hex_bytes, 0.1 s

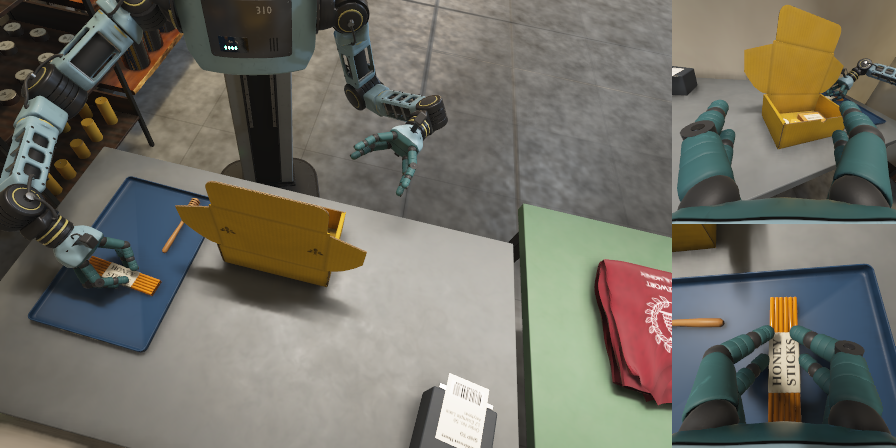R -382 773 336, 60 78 -20, -32 0 -95, 15, tips 19 -17 129, 19 14 128, -19 24 130, -19 -24 131. L 155 645 553, -62 7 -78, -78 -18 60, 112, tips 19 66 131, 19 -66 131, -19 -66 131, -19 66 131. Base. Camera 1603, 7 85 53, 100 -9 0

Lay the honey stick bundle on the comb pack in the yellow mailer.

83C7FE7BC800800800DE8800800800800800800800800800800800800800800800800800800000800800800800800800800800800800800800800800800
